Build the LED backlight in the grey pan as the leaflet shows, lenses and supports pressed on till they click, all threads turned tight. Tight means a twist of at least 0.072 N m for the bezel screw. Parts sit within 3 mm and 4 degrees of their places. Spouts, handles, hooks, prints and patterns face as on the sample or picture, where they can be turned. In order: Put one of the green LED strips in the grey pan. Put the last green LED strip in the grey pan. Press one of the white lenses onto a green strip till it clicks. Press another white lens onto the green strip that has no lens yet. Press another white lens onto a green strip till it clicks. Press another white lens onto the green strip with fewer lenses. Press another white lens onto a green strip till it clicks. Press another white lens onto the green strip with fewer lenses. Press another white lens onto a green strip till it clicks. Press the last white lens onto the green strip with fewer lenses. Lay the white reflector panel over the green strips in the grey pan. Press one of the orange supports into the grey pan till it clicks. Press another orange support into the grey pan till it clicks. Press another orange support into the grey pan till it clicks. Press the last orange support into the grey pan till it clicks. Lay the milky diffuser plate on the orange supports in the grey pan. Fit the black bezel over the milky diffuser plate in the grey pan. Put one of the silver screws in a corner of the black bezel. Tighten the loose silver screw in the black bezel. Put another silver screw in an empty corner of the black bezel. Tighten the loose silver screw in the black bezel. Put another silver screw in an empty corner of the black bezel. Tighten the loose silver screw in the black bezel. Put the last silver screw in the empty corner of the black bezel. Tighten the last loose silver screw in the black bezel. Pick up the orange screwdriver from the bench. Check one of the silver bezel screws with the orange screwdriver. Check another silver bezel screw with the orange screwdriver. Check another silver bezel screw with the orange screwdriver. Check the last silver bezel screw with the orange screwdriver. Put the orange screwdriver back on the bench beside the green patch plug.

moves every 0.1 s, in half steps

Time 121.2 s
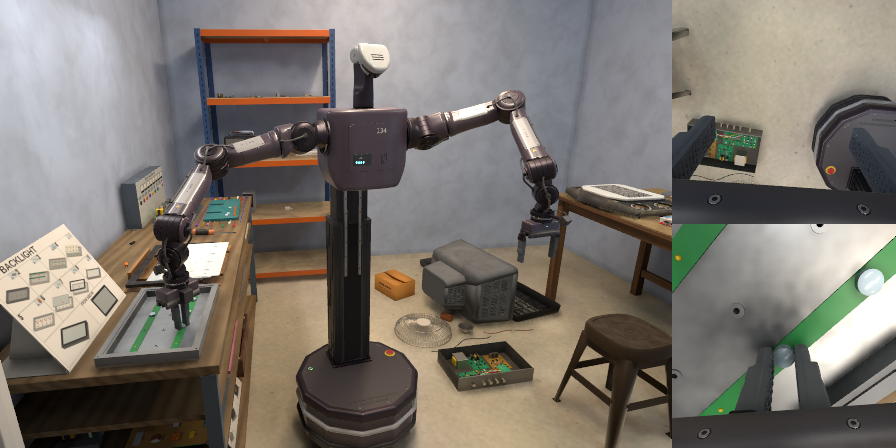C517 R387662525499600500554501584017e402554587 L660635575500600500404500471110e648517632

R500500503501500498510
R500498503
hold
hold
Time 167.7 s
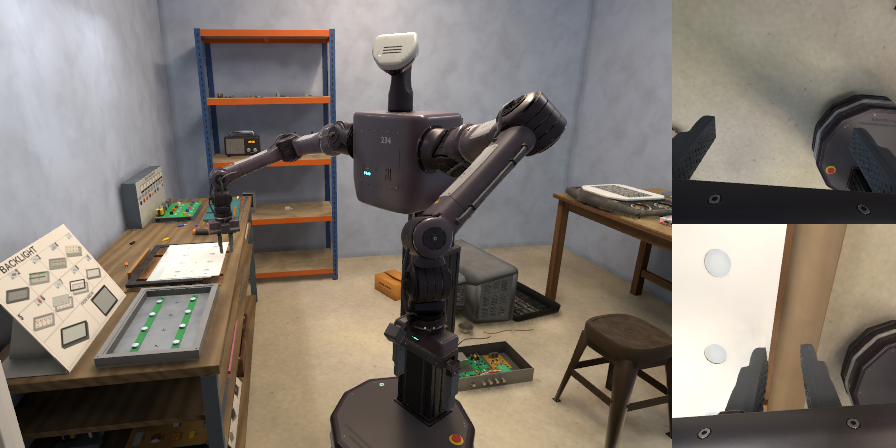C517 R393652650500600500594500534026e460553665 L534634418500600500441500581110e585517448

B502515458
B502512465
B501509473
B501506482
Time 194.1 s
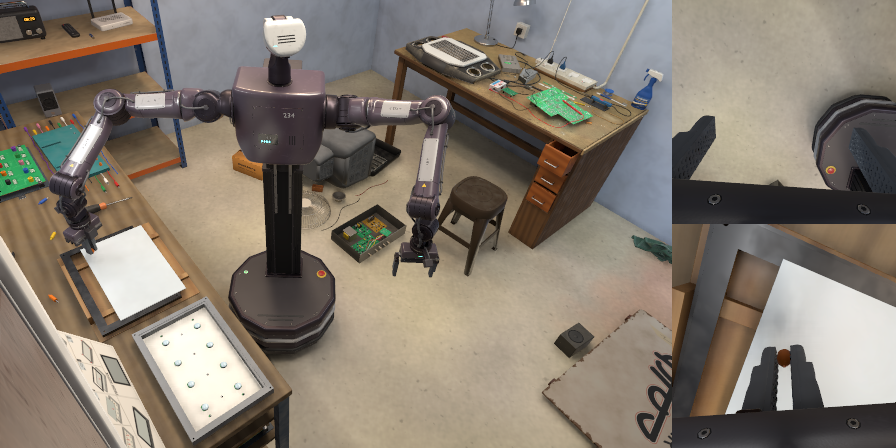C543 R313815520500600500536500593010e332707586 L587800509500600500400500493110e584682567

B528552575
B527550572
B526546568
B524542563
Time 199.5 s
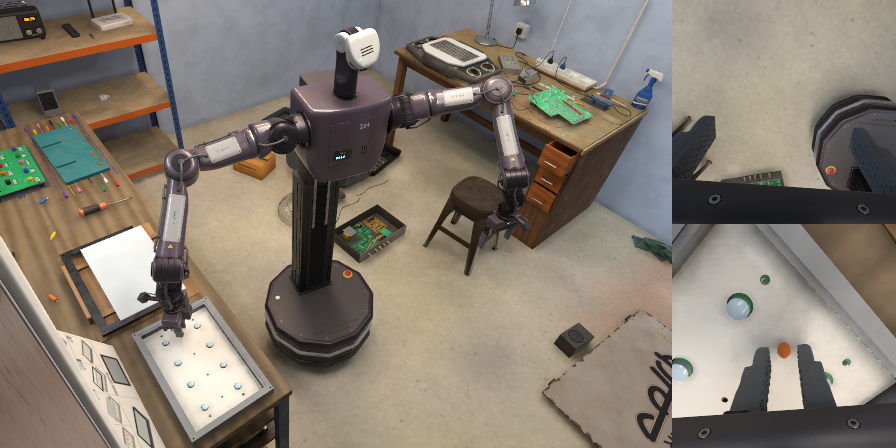C543 R400822456500600500500500600022e402711518 L659799551500600500411500455110e638682606

R511460495499512498500
R512474493500520500500
R513490490500528500500
R515496490500530500500
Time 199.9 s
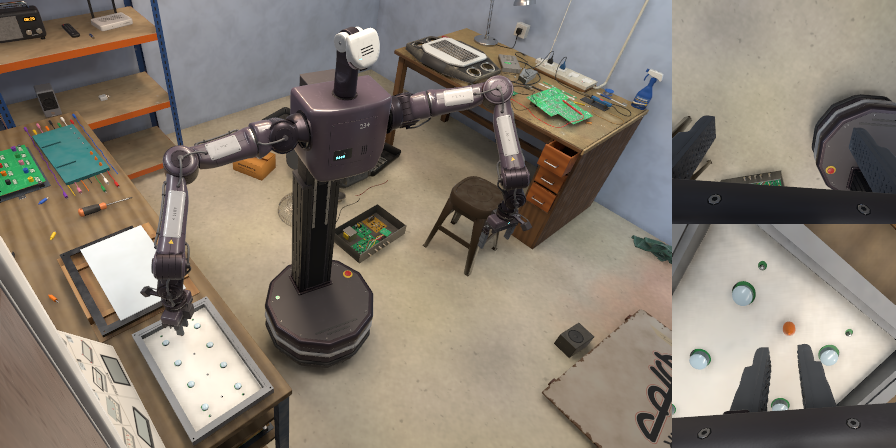C543 R403818454500600500518500598022e402709518 L659799551500600500411500455110e638682606

R514496488500526500500
R512498493500520500500
R507498497500514500500
hold
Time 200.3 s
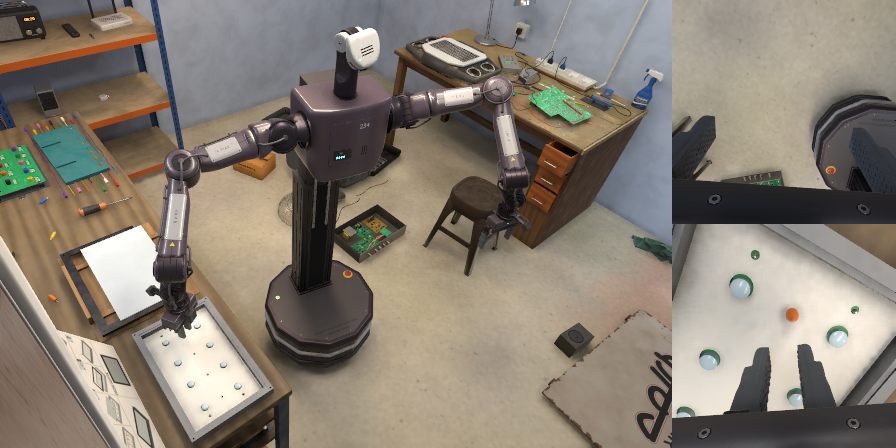C543 R405817452500600500531500595022e403711517 L659799551500600500411500455110e638682606

R501498502500502500500
hold
hold
B499499498
B497495492
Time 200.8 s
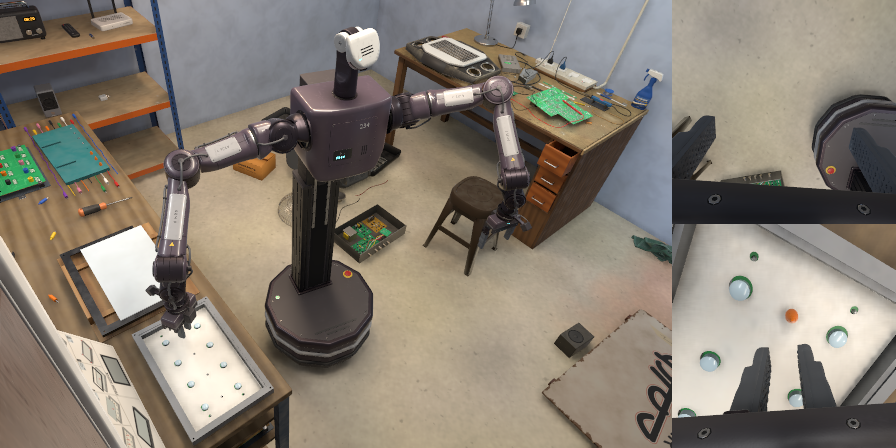C543 R404817453500600500532500595022e402712517 L659800551500600500411500455110e638682606

B494490483
B490485474
B487480465
B484475456
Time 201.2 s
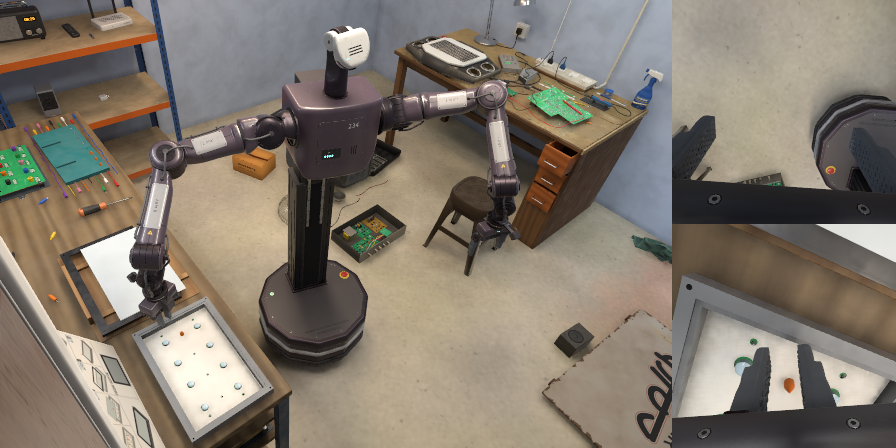C543 R383817464500600500540500592022e389711526 L646800539500600500407500463110e631682598

B481471449
B478467443
B475464437
B473462431
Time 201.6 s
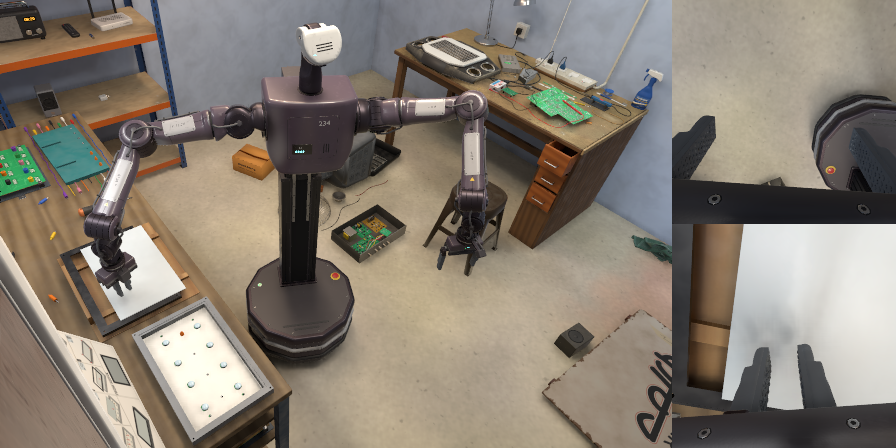C543 R342817491500600500556500583022e362711551 L614800517500600500402500481110e612682579

B471460427
B470458424
B469456421
B468455420
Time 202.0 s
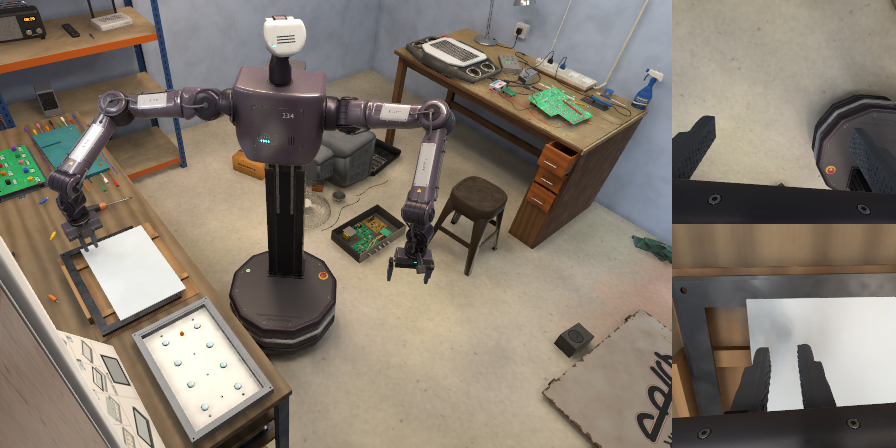C543 R299817538500600500574500567022e333711590 L569799499500600500400500505110e583682560

B468455420
B469456420
B469457422
B470459425
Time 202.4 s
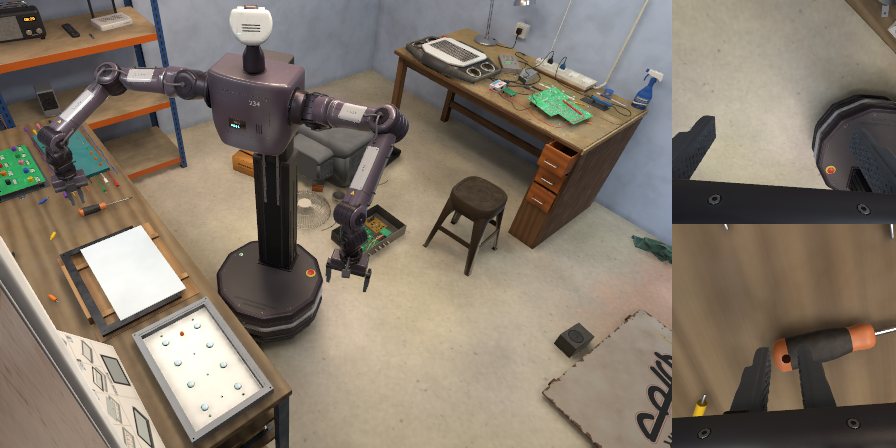C543 R267818595501600500588500547022e312711638 L520799492500600500404500529110e547682547

B472461429
B475463433
B477466440
B479469446
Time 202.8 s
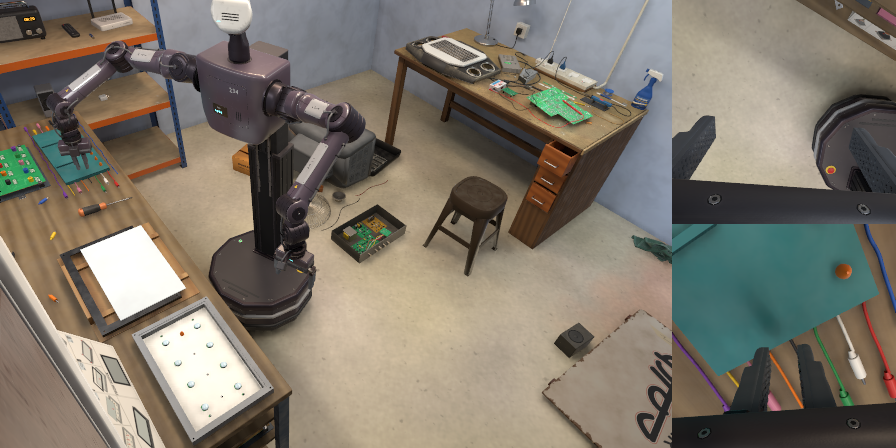C543 R253818647500600500596500529022e305711681 L480799495500600500412500547110e516682544

B482473453
B486478460
B489483469
B492487478
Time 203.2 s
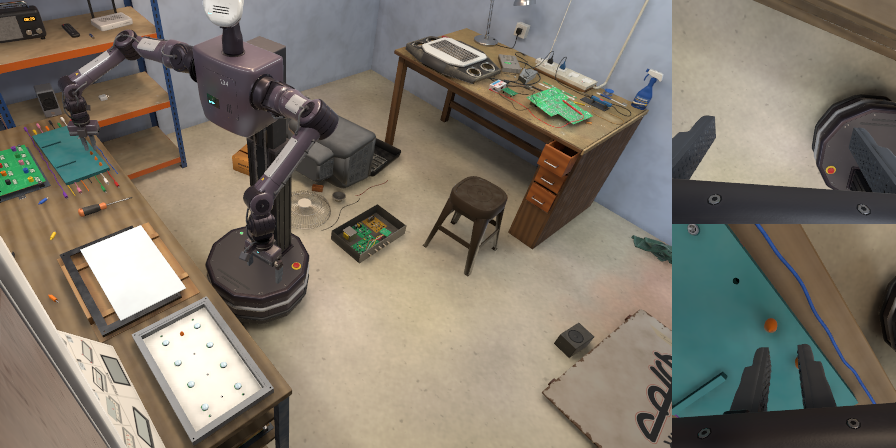C543 R249818677500600500598500518022e305711708 L458799501500600500418500557110e497682545

B495492487
hold
hold
R504496498 B500500500
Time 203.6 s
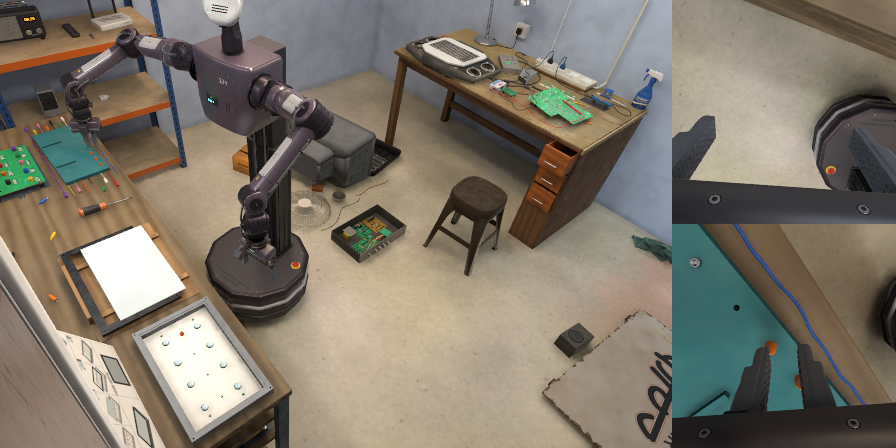C543 R249817680500600500599500517022e305712713 L455799501500600500419500558110e493682545

R498498494
R493498492500498500500
R489498489
R491498489500498500500
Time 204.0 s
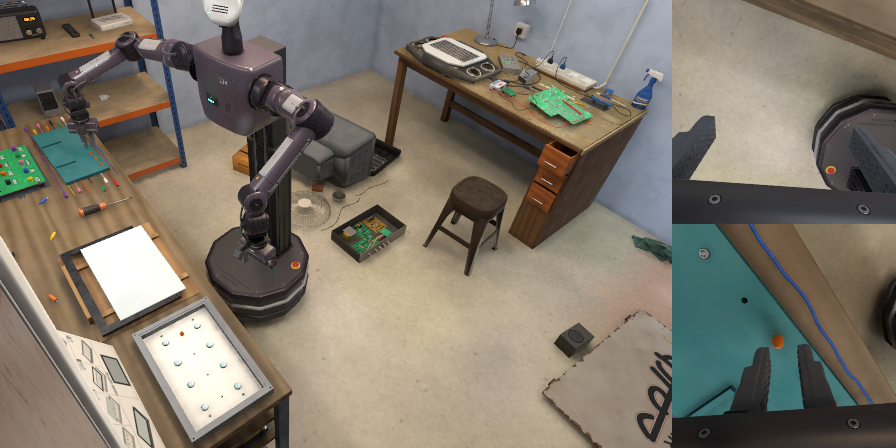C543 R247817678500600500598500517022e305714711 L455799502500600500419500558110e494682546

R497498493
hold
hold
hold
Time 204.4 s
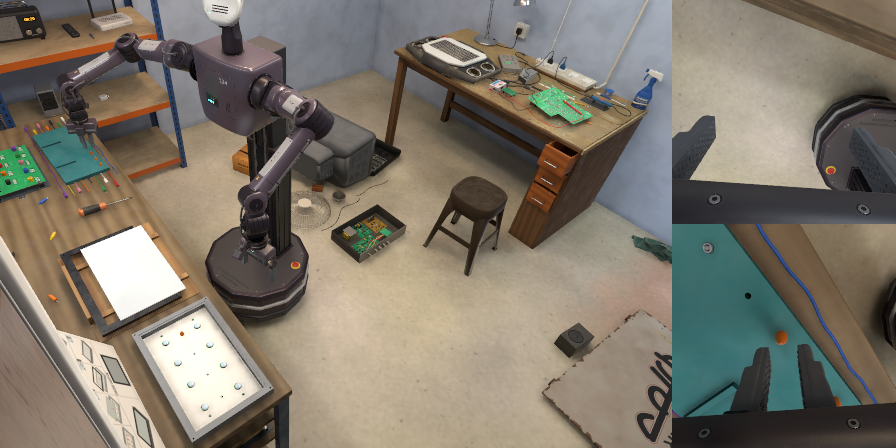C543 R246817678500600500598500518022e304715710 L455799501500600500419500558110e494682546

R499512503
R497524503501500502500
R499528503
R502528504
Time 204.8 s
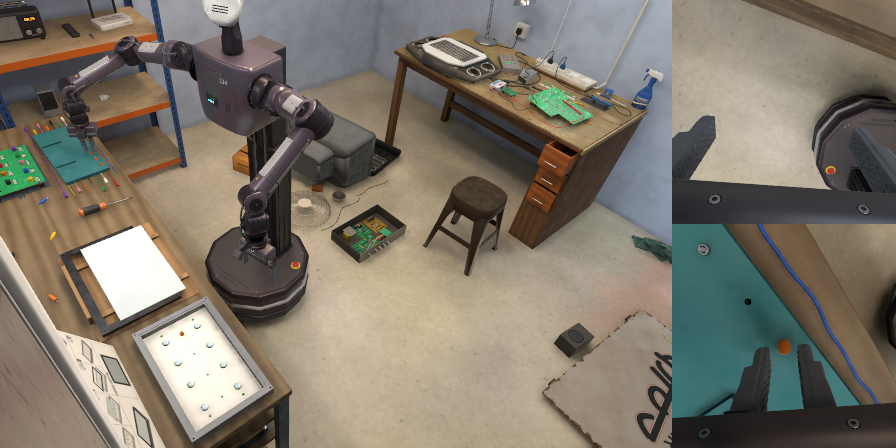C543 R246822678500600500598500518022e304718709 L455799501500600500419500558110e494682546

R502524504
R503518501
R502508504
hold
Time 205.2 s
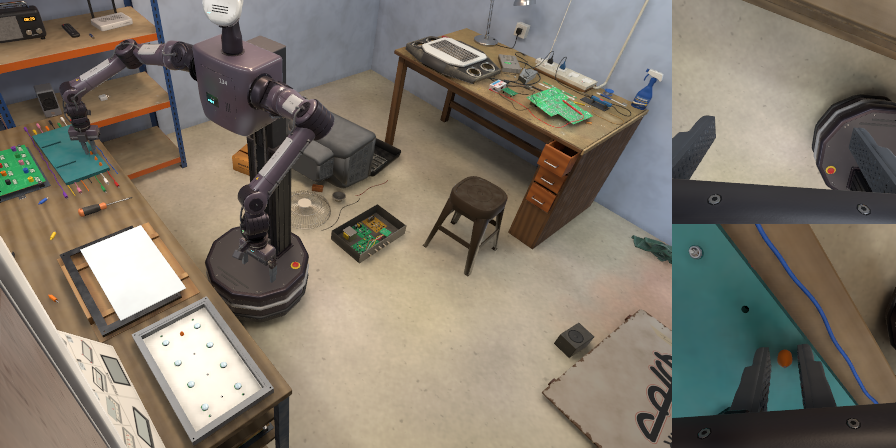C543 R245826679500600500598500518022e304721707 L455799501500600500419500558110e494682546

R503498501
R502498499500500500478
hold
hold
hold
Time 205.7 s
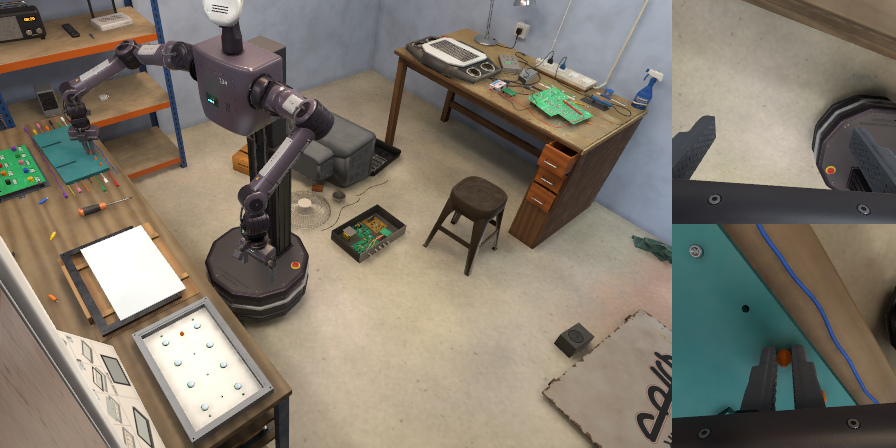C543 R245826678500600500598500518011e304721707 L455799501500600500419500558110e494682546

hold
hold
R503496501
R503482501
R504466500
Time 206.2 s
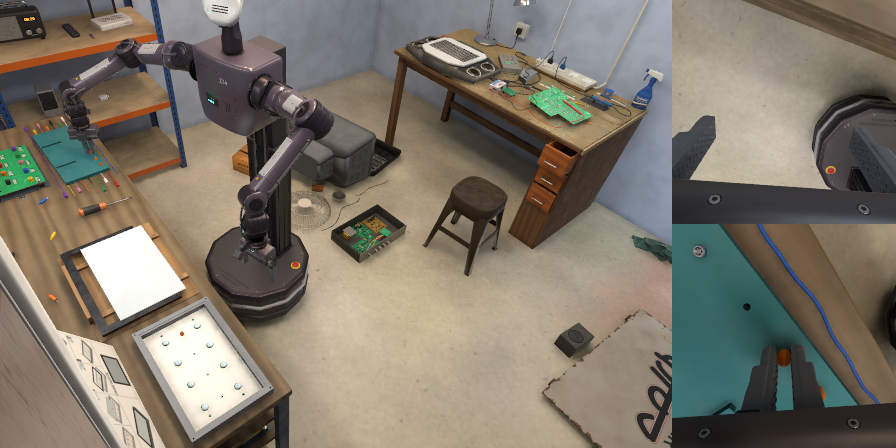C543 R245824678500600500598500518011e304720708 L455799501500600500419500558110e494682546

R504452500500496500500
R506448498500490500500
R505464496500478500500
R507484495500468500500
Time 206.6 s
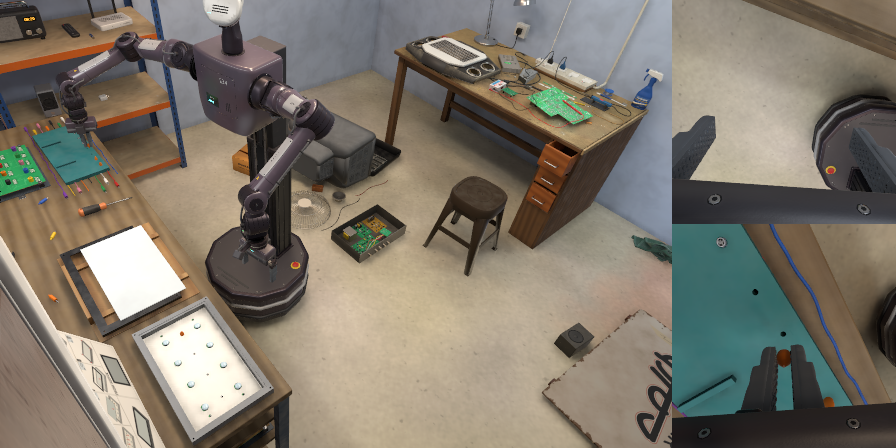C543 R246815677500600500595500530011e304714711 L455799501500600500419500558110e494682546

R507496495500466500500
R506498493500466500500
R506498493500464500500
R509500494500466500500
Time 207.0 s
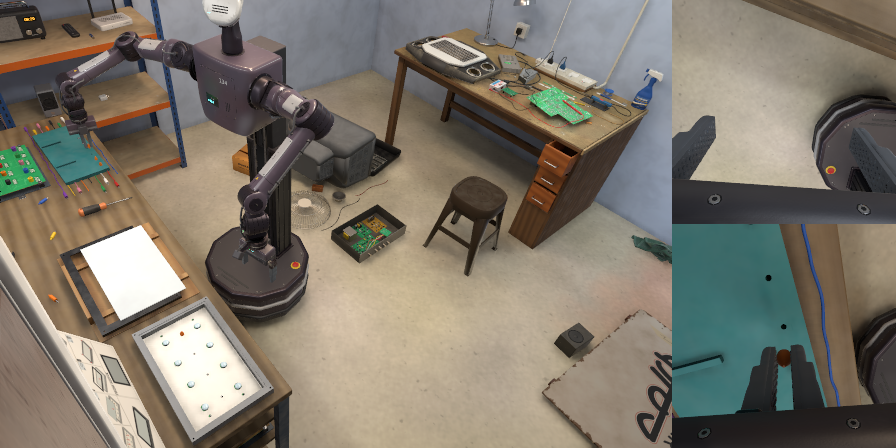C543 R247815676500600501584500554011e304714711 L455799501500600500419500558110e493682546

R507500495498474501500
R503498497498482501500
R502498499500490500500
R503498501
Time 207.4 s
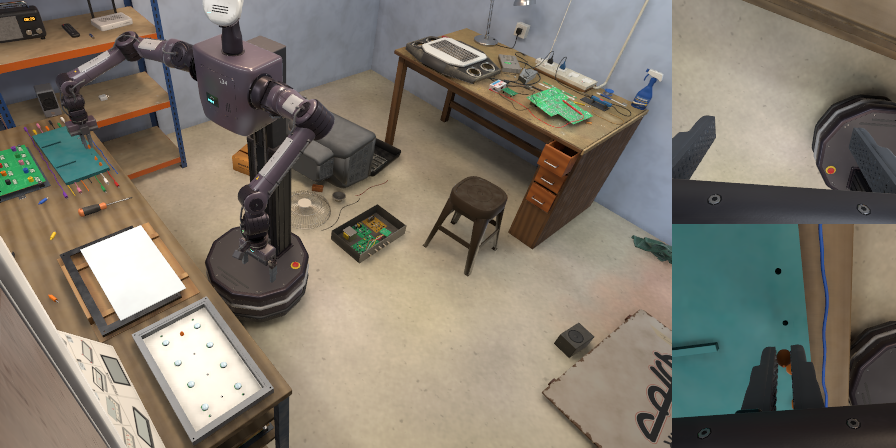C543 R247815675500600500577500564011e304714711 L455799501500600500419500558110e494682546

hold
hold
B501501502
B503505508
B507512517
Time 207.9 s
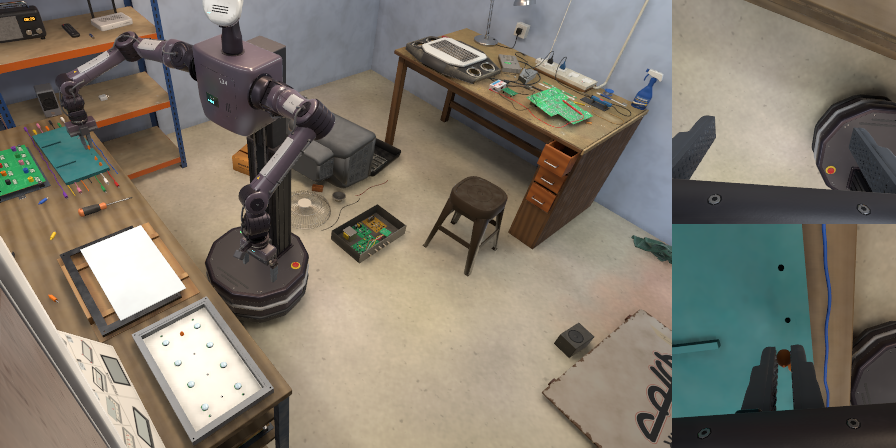C543 R247815673500600500576500564011e304714709 L456799501500600500418500557110e495682545

B511518527
B515524536
B518530544
B520535551
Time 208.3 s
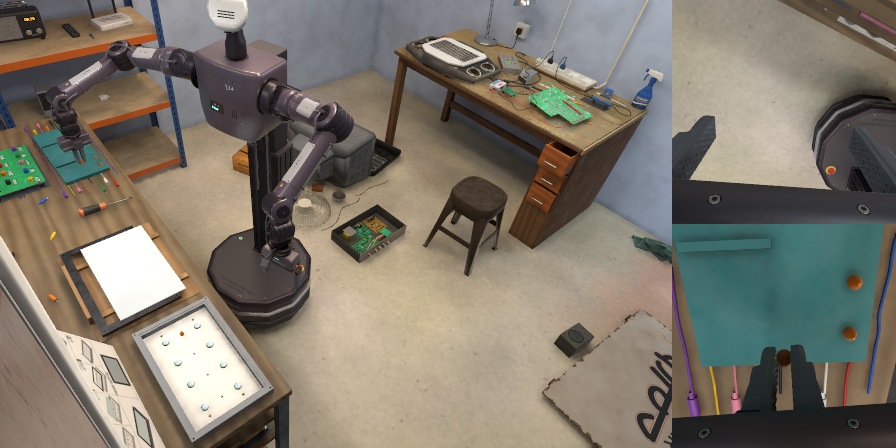C543 R252815643500600500569500572011e304714685 L477799494500600500413500548110e511682542

B522539558
B524543564
B526547569
B528549573
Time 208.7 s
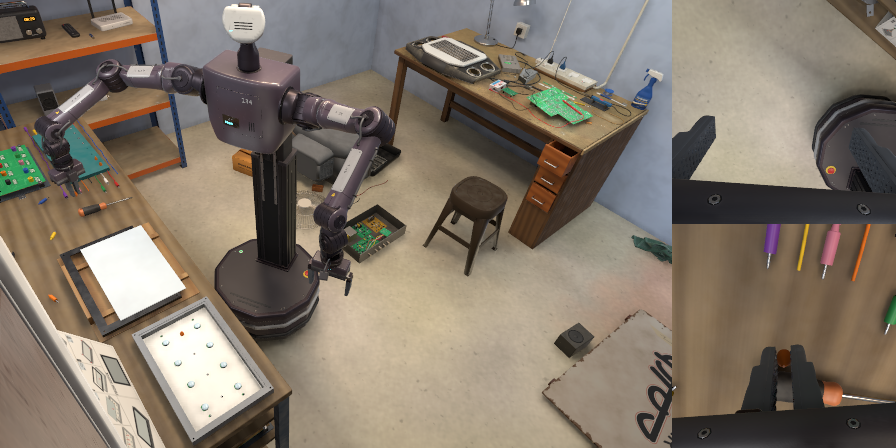C543 R267815591500600500554500584011e311714642 L518799488500600500405500531110e541682542

B529552577
B529554579
B529555580
B529554580
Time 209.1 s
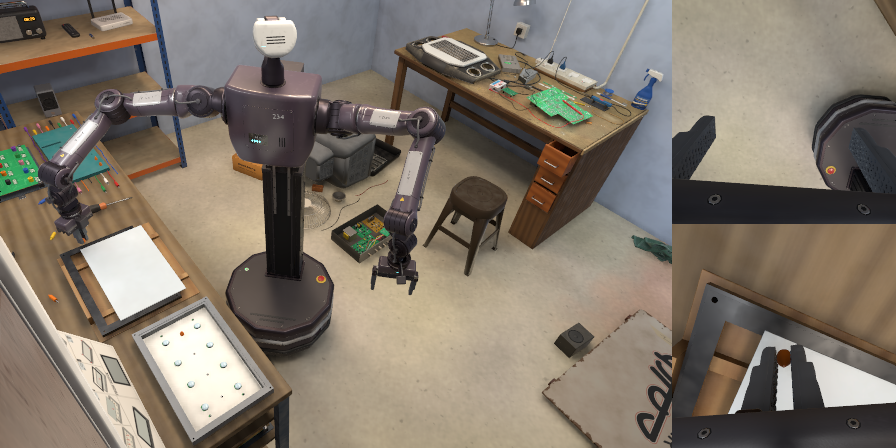C543 R301815530500600500532500595011e331714591 L568799491500600500400500507110e579682550

B529553579
B529552577
B528550574
B526547570
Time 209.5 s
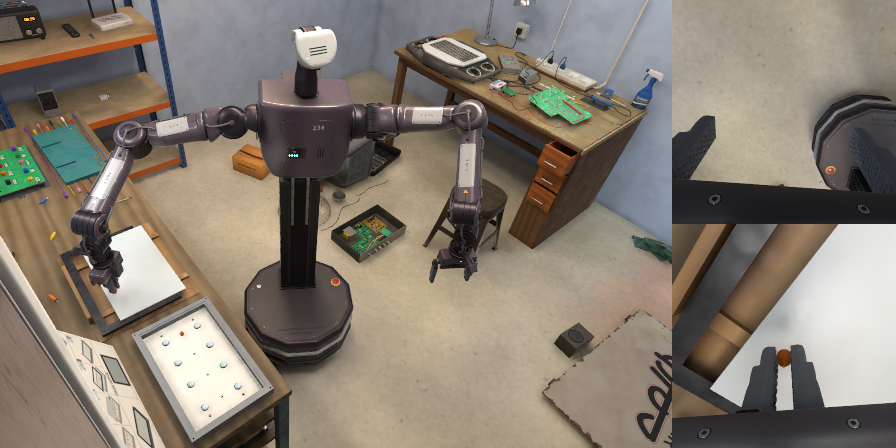C543 R347815481500600500509500600011e362714547 L616799506500600500401500483110e612682566

B524544565
B523540559
B520535552
B517529545
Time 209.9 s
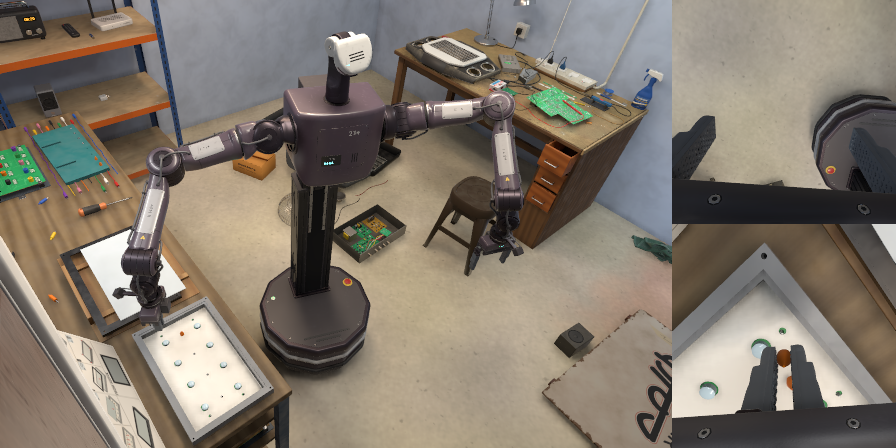C543 R390815452499600500490500600011e392714519 L650800526500600500406500465110e635682583

B514524536
B512518528
B508513519
B504506510
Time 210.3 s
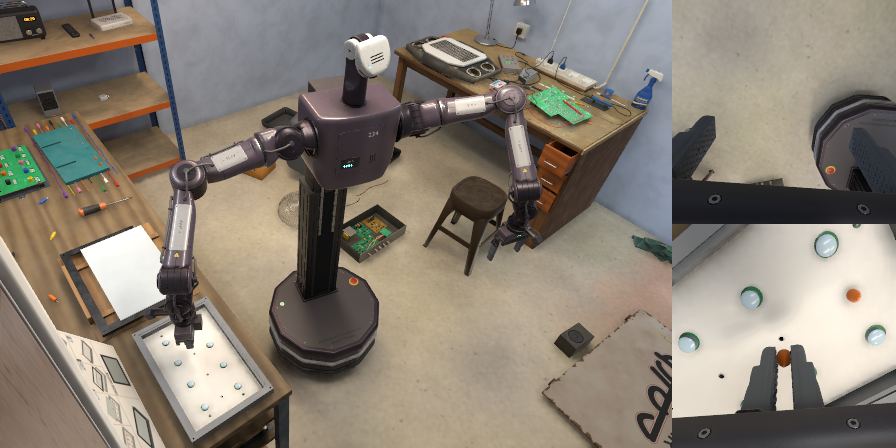C543 R413815440499600500481500598011e409714507 L665800538500600500410500457110e645682593

hold
hold
hold
hold
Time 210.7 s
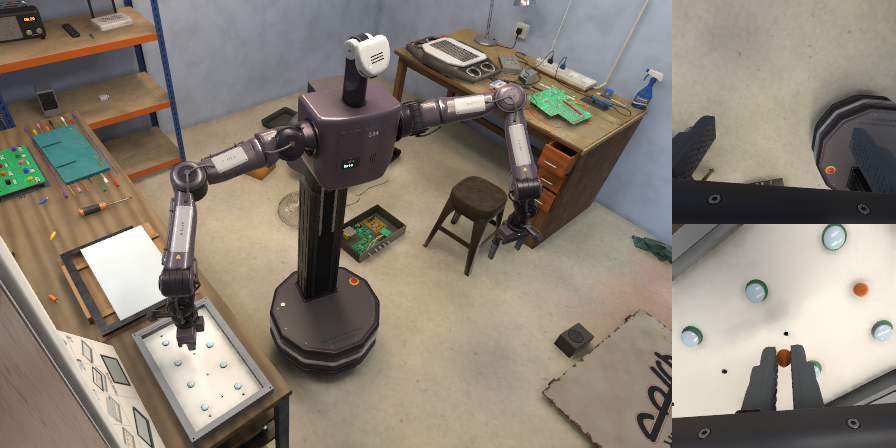C543 R413815440500600500481500598011e410714507 L665799538500600500410500456110e645682594

hold
hold
hold
hold
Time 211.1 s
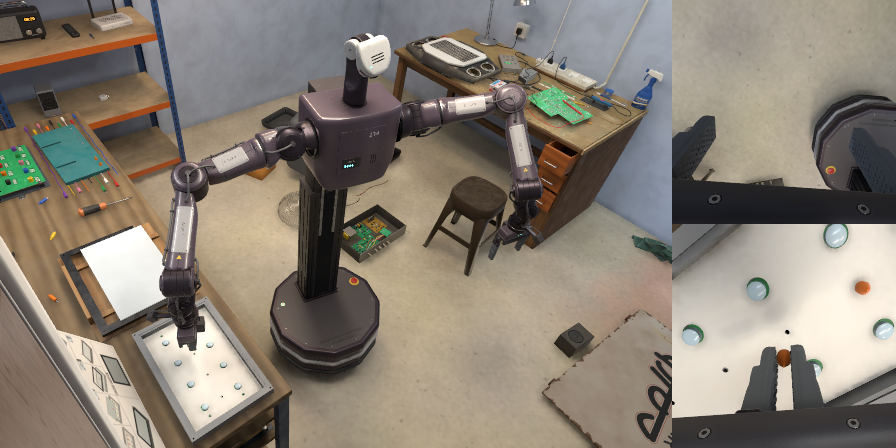C543 R414815439500600500481500598011e410714506 L666799538500600500410500456110e645682593

hold
R498504505500502500500
R497510508
R498514505
